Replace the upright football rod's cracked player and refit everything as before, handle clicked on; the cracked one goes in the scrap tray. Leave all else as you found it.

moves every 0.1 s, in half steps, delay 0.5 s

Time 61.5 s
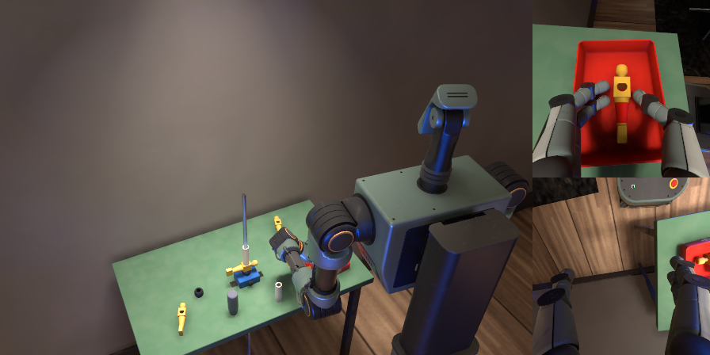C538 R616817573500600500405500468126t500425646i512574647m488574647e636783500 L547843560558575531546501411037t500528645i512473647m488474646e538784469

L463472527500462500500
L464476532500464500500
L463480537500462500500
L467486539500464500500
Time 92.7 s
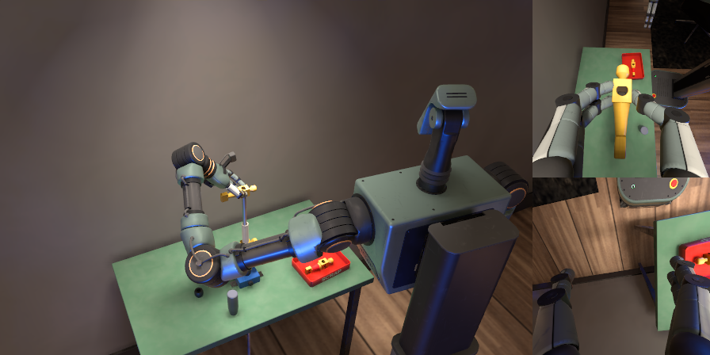C538 R615817573500600500405500468126t500425646i512574647m488574647e636783500 L480749546558575531544503410018t500518644i512483646m488484646e465738458

L503554498
L502576499
L502592499
L503590498
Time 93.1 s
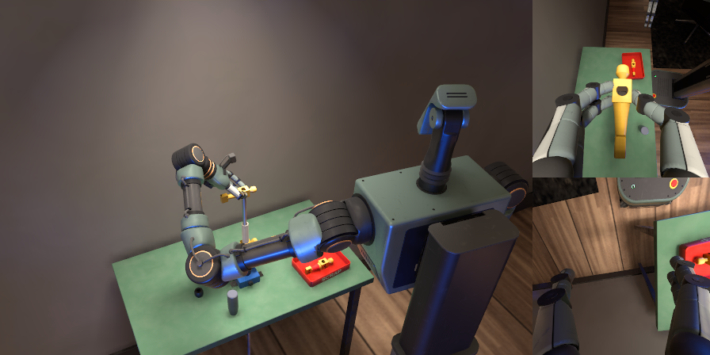C538 R615817573500600500405500468126t500425646i512574647m488574647e636783500 L480750546558575531544503410018t500518644i512483646m488484646e466738458

L503572498
L502554499
L502534499
L503520498
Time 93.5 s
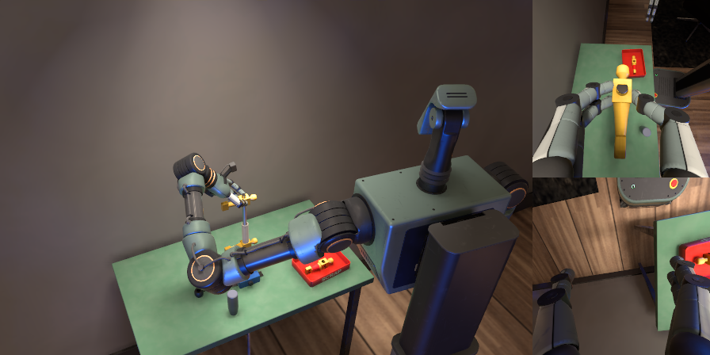C538 R615817573500600500405500468126t500425646i512574647m488574647e636783500 L480763546558575531544503410018t500518644i512483646m488484646e468744455

hold
hold
L502498499
hold
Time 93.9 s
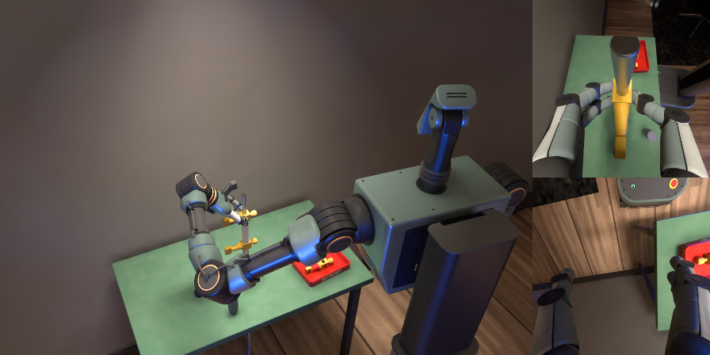C538 R615817573500600500405500468126t500425646i512574647m488574647e636783500 L480777546559575531544503410018t500518644i512483646m488484646e471748454

Lt500481492i500517493m500516493
Lt500493498i500506498m500506498
Lt500501500i500499500m500499500
Lt500502500i500498500m500498500
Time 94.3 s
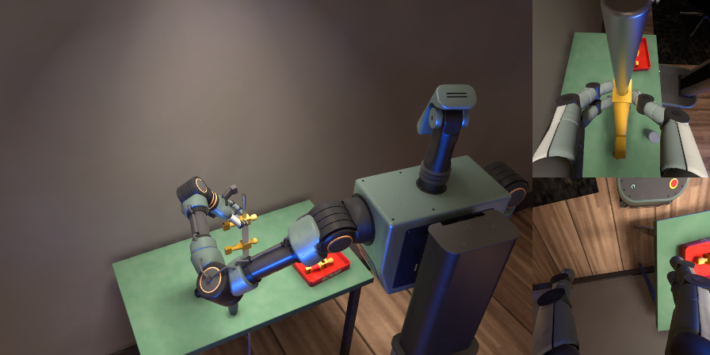C538 R615817573500600500405500468126t500425646i512574647m488574647e636783500 L480780546558575531544503410018t500518644i512483646m488484646e472750454

Lt500502500i500497500m500497500
Lt500503500i500496500m500496500
L502496499t500513500i500487500m500487500
L496488495t500517500i500483500m500483500
L487478490t500513500i500486500m500486500
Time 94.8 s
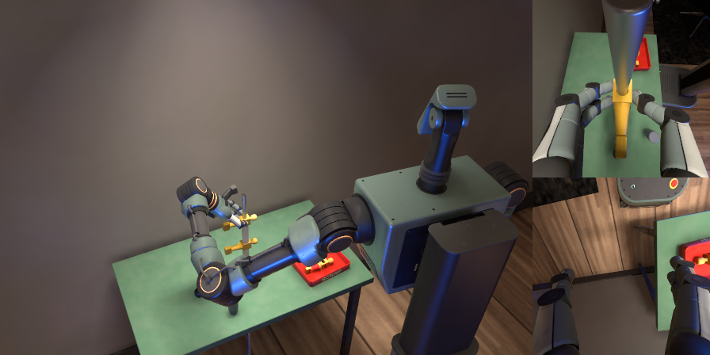C538 R615817573500600500405500468126t500425646i512574647m488574647e636783500 L480780546558575531544503410021t500521645i512482647m488482646e472750454

L472462483
L455452476498496501500m500496500
L436460470497490502500
L419480468495486504500t500501500i500499500
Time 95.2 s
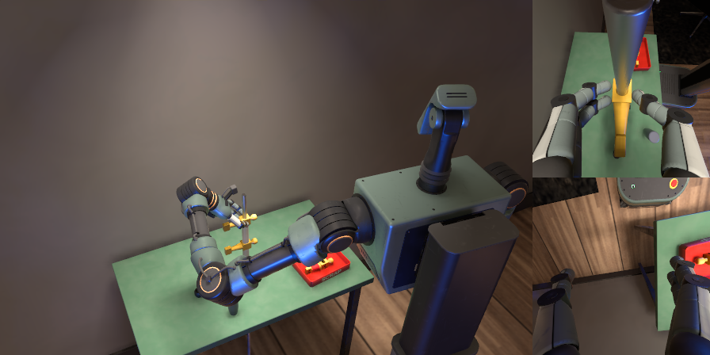C538 R615817573500600500405500468126t500425646i512574647m488574647e636783500 L480779546558575531544503410038t500529645i512473647m488474646e472749454

L411510471494482505500
L413536477492478506500
L424560482492474509500
L439576485492472509500
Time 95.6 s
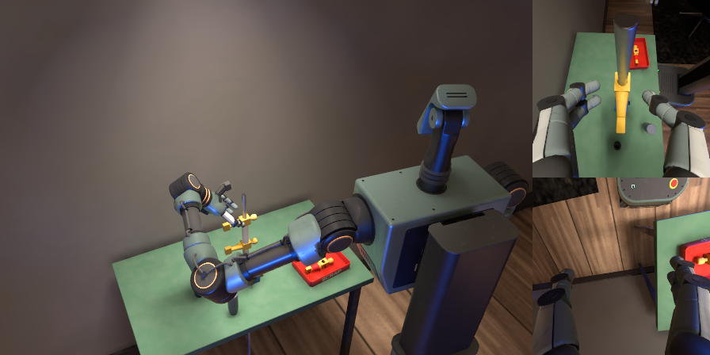C538 R615817573500600500405500468126t500425646i512574647m488574647e636783500 L472772543557576532545503411058t500538645i512463647m488463646e467739450

L454588485492470509500
L468596484490470507500
L480598480489472508500
L486602478489472508500
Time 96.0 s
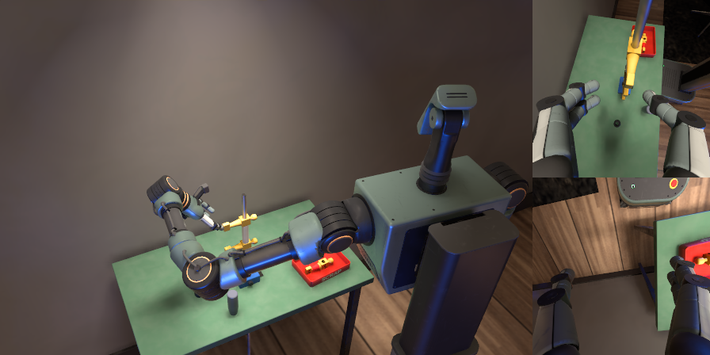C538 R615817573500600500405500468126t500425646i512574647m488574647e636783500 L454776537550579535557500418059t500539645i512462647m488462646e465736448

L490598473492472509500
L492598469492474509500
L492596466492476509500
L491594467493476508500
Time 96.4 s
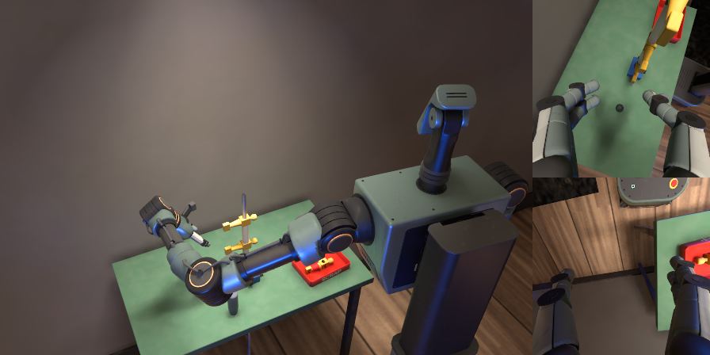C538 R615817573500600500405500468126t500425646i512574647m488574647e636783500 L445792535539583539571499430059t500539645i512462647m488462646e467740447

L491590472492478506500
L493582480494482505500
L497556492496488505500
L500534500498492504500
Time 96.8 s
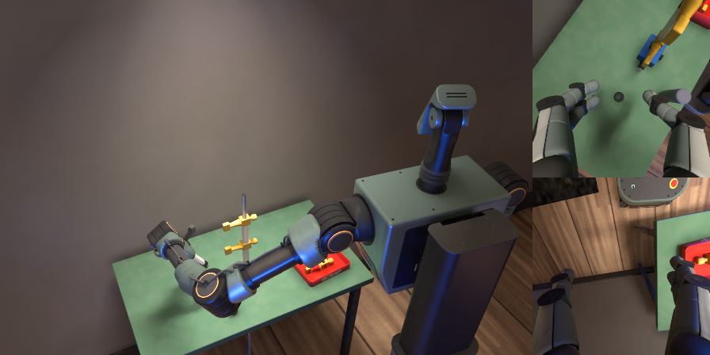C538 R615817573500600500405500468126t500425646i512574647m488574647e636783500 L441817529526588539585499447059t500539645i512462647m488462646e473748443

L501512502
hold
hold
hold
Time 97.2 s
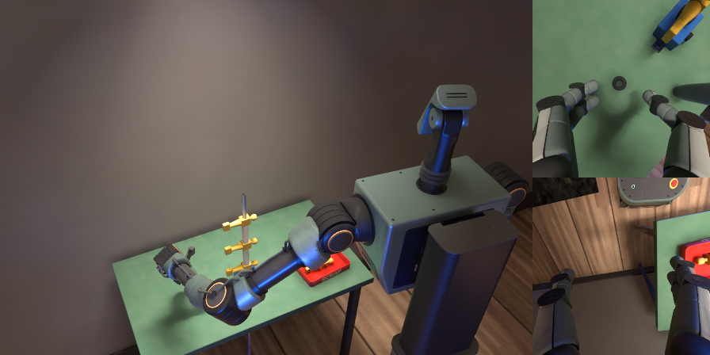C538 R615817573500600500405500468126t500425646i512574647m488574647e636783500 L439836524517591538592499460059t500539645i512462647m488462646e479756445

hold
hold
L502496499
hold
hold
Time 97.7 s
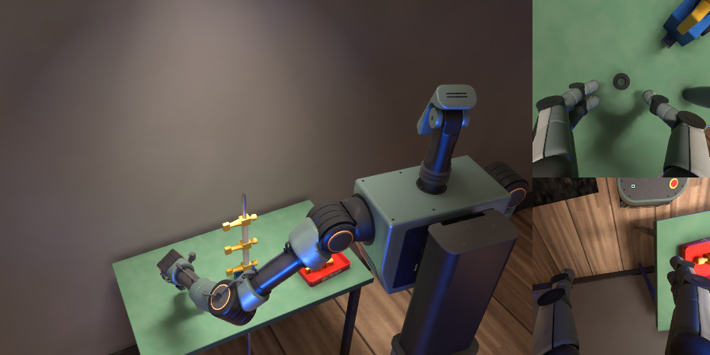C538 R615817573500600500405500468126t500425646i512574647m488574647e636783500 L439838524515591538593500462059t500539645i512462647m488462646e480758446

hold
L505508504t500495500i500505500m500505500
L506522508
L508536514t500495500i500505500m500505500
L509544518t500495500i500505500m500505500
L510540517t500496500i500505500m500505500
L510530513t500495500i500505500m500505500
L505512506t500496500i500505500m500505500
Lt500496500i500505500m500505500
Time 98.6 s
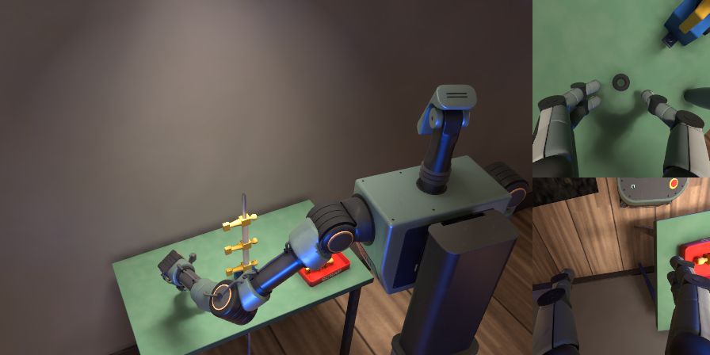C538 R615817573500600500405500468126t500425646i512574647m488574647e636783500 L439842525515591538593500462052t500535645i512466647m488466646e482760450

Lt500496500i500505500m500505500
Lt500496500i500505500m500505500
Lt500496500i500505500m500505500
L502498499t500496500i500505500m500505500
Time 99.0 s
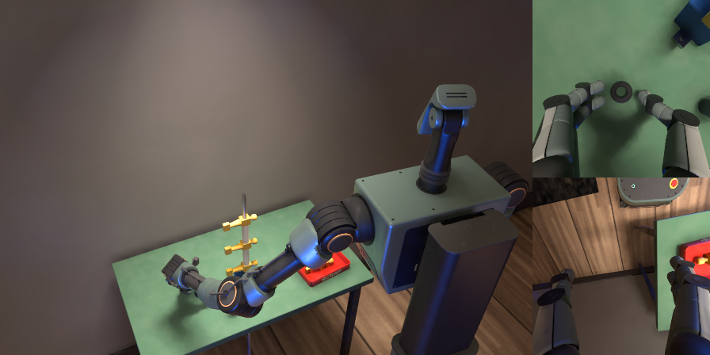C538 R615817573500600500405500468126t500425646i512574647m488574647e636783500 L441850529516591538593500462041t500530645i512471647m488471646e484764456

Lt500496500i500505500m500505500
Lt500500501i500501500m500501500
Lt500492498i500506498m500505498
Lt500484494i500512496m500511496
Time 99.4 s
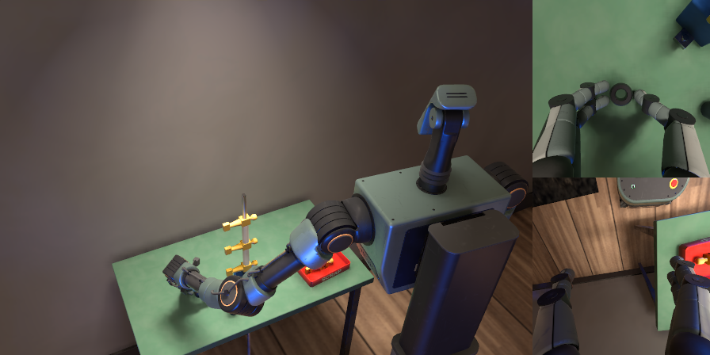C538 R615817573500600500405500468126t500425646i512574647m488574647e636783500 L441850529515591538593500462030t500525645i512477647m488477646e484764456

L502496499t500478490i500516493m500515494
L502484499i500516494
L502468499t500480492i500517494m500516494
L504440505m500517494
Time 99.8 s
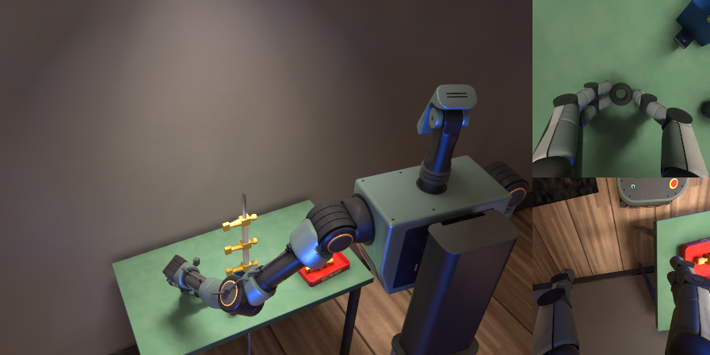C538 R615817573500600500405500468126t500425646i512574647m488574647e636783500 L441850529515591538593500462027t500524646i512480647m488480647e484764456

L506416515
L505396524
L504390529
L505386534
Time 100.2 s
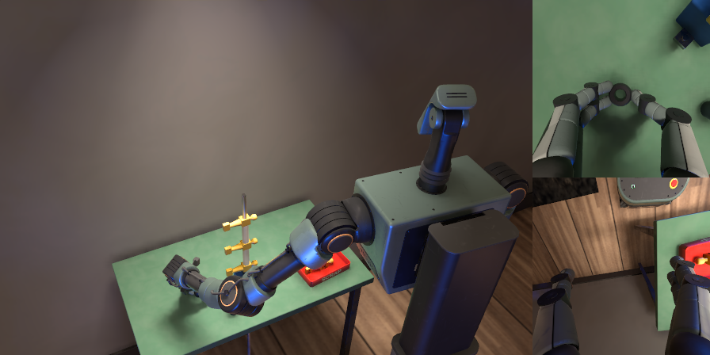C538 R615817573500600500405500468126t500425646i512574647m488574647e636783500 L441848529515591538593500462022t500520644i512481646m488481646e484763454

L507384532
L509386528
L512388526
L516384525500502500500
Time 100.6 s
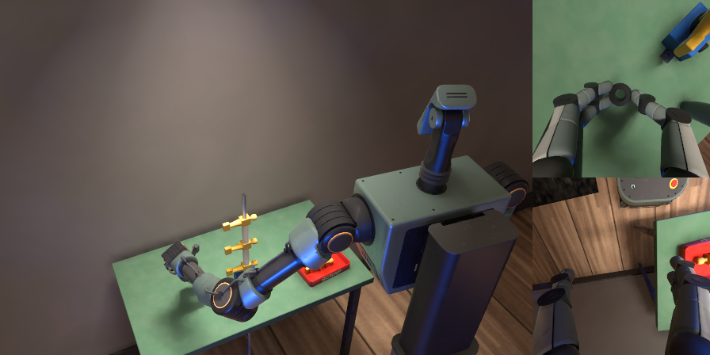C538 R615817573500600500405500468126t500425646i512574647m488574647e636783500 L441831532515591538593501462022t500520644i512481646m488481646e478756448

L519386523
L525386521
L533386518
L542388516502502499500
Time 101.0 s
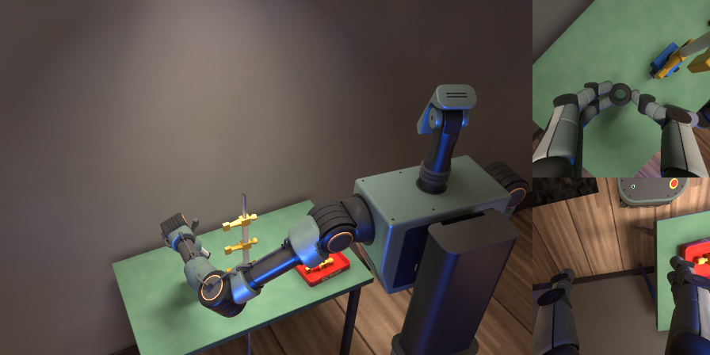C538 R615817573500600500405500468126t500425646i512574647m488574647e636783500 L442808539515591538593500462022t500520644i512481646m488481646e472747447

L550394513
L557396510
L568402507500502500500
L578412504
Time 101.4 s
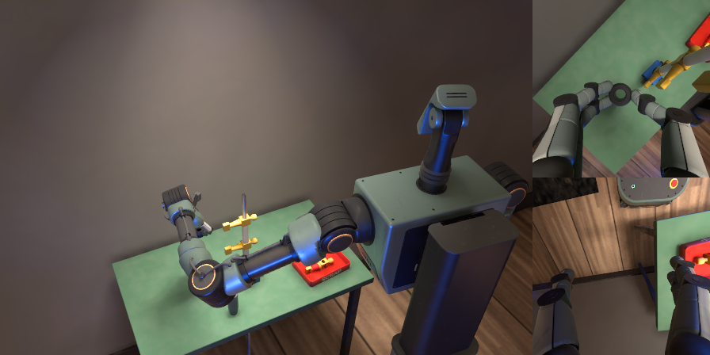C538 R615817573500600500405500468126t500425646i512574647m488574647e636783500 L446784544515592537592501462022t500520644i512481646m488481646e466739449

L586424501
L589440496500502500500
L587456493
L565476494502502499500
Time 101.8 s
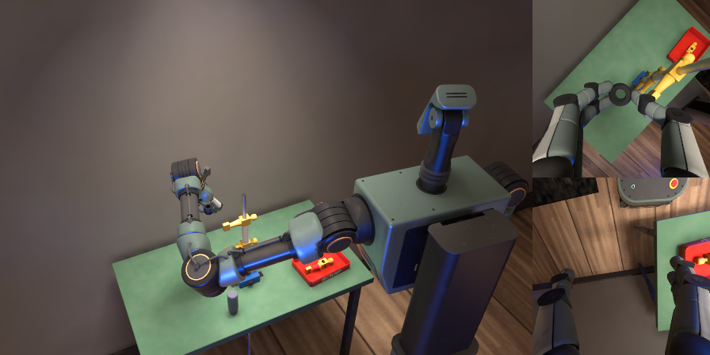C538 R615817573500600500405500468126t500425646i512574647m488574647e636783500 L457763547515591538592501461022t500520644i512481646m488481646e464733451

L544490495
L522498496
hold
Li500518493
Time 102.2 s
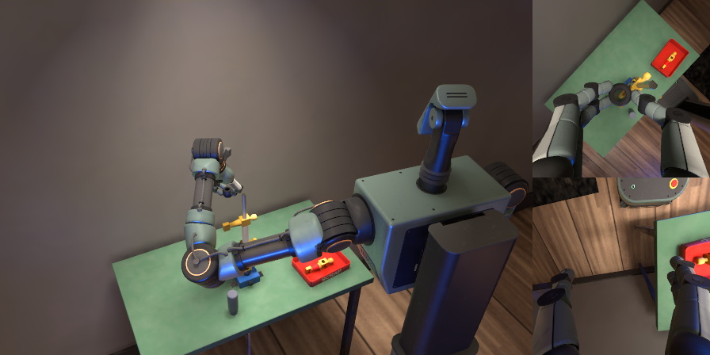C538 R615817573500600500405500468126t500425646i512574647m488574647e636783500 L474748547515591537592501460022t500520644i512481646m488481646e464735457

hold
L503498498
L505502496502500506500
L508506497504500509500
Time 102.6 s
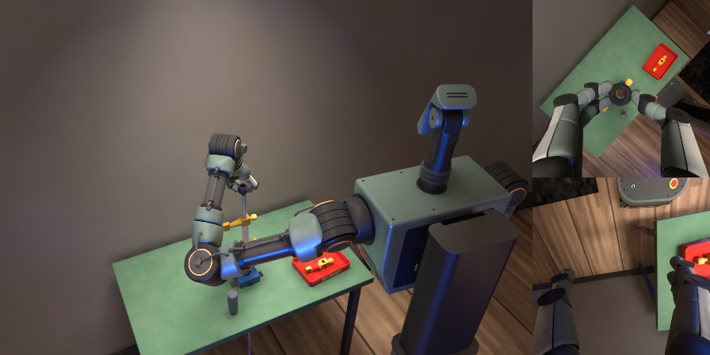C538 R615817573500600500405500468126t500425646i512574647m488574647e636783500 L482746546516591538591501459022t500520644i512481646m488481646e465737458

L506510498503500508500
L503510498
L503510498
L503508498
L503504498
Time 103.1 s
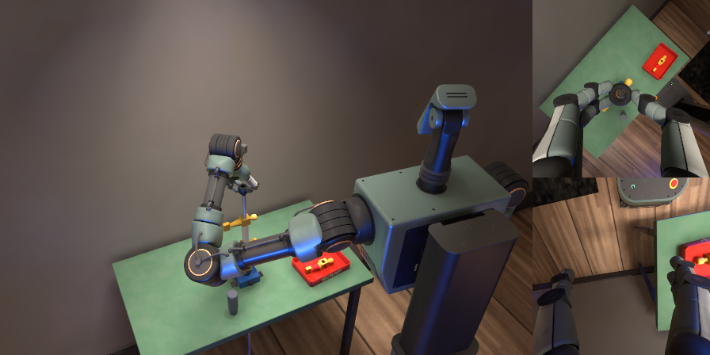C538 R615817573500600500405500468126t500425646i512574647m488574647e636783500 L482747546514591539591503459022t500520644i512481646m488481646e465736457

hold
hold
L502504499500504500500
L500510497500508500500
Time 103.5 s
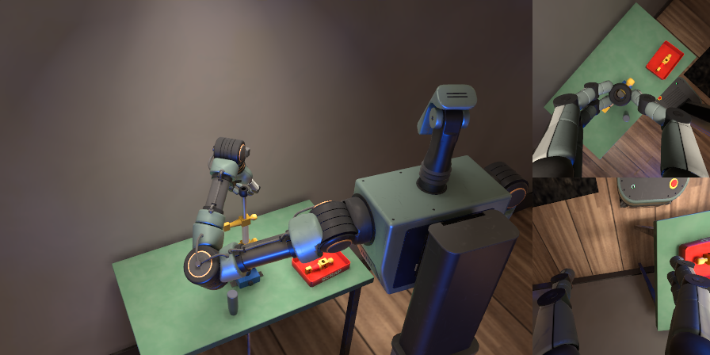C538 R615817573500600500405500468126t500425646i512574647m488574647e636783500 L482750546512591539591506459022t500520644i512481646m488481646e465736455

L500520497500516500500
L500528497501524502500
L502538499500530500500
L502542499500534500500
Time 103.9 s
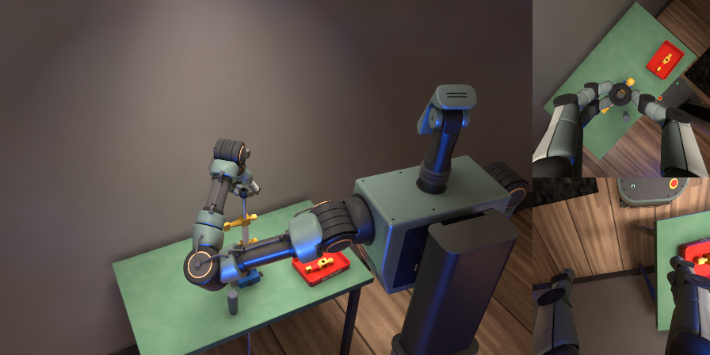C538 R615817573500600500405500468126t500425646i512574647m488574647e636783500 L482750546512591539591506459022t500520644i512481646m488481646e465737455

L502546499500534500500
L502544499500534500500
L502542499500532500500
L502536499500530500500
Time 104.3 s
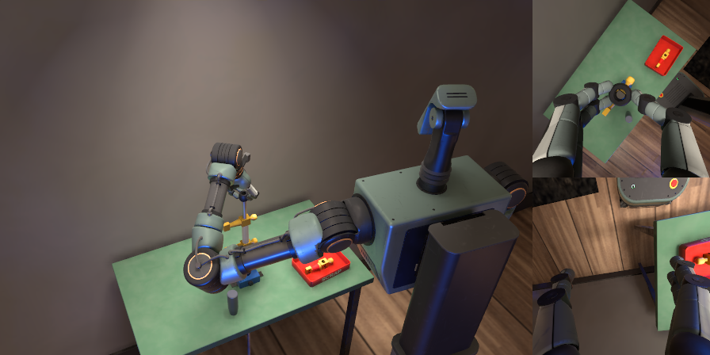C538 R615817573500600500405500468126t500425646i512574647m488574647e636783500 L482756546517591538585506447022t500520645i512481646m488481646e465738453

L502528499501522502500
L502520499501512502500
L502516499
L502512499500502500500
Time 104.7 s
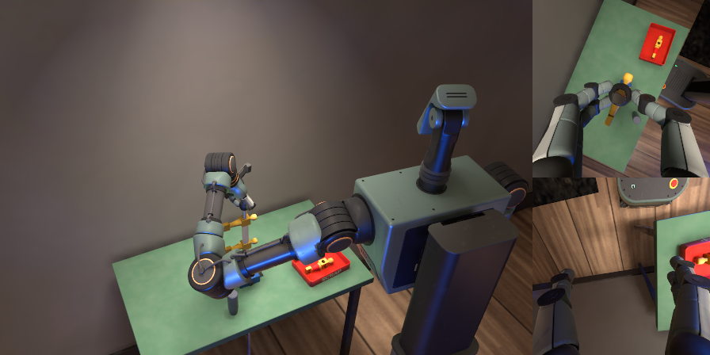C538 R615817573500600500405500468126t500425646i512574647m488574647e636783500 L482764546525591533571506430022t500520645i512481646m488481646e468743454

L502506499
hold
L503498498
hold
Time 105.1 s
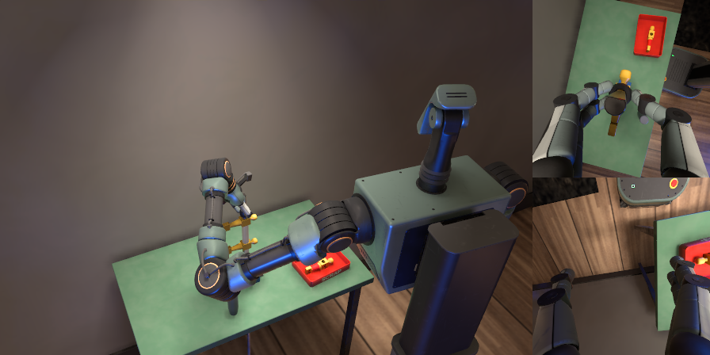C538 R615817573500600500405500468126t500425646i512574647m488574647e636783500 L482772546530591529559506419022t500520645i512481646m488481646e471749456

hold
hold
Lt500490497i500509497m500508498
Lt500500501i500501500m500501500
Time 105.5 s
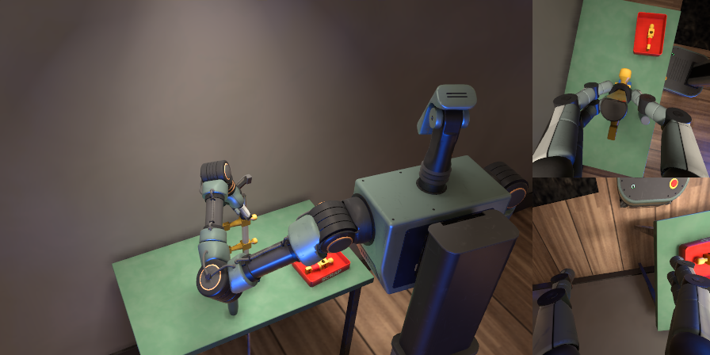C538 R615817573500600500405500468126t500425646i512574647m488574647e636783500 L482773546530591529558506419022t500520645i512481646m488481646e472749456

Lt500501500i500499500m500499500
L500498497t500502500i500497500m500497500
L494494492t500503499i500496499m500496499
L485488484t500508500i500491500m500491500
L473480477502500499500t500516500i500483500m500484500
L461476481505498496500t500515500i500484500m500484500
L442476498508498491500t500510500m500489500
L422478516512500489500
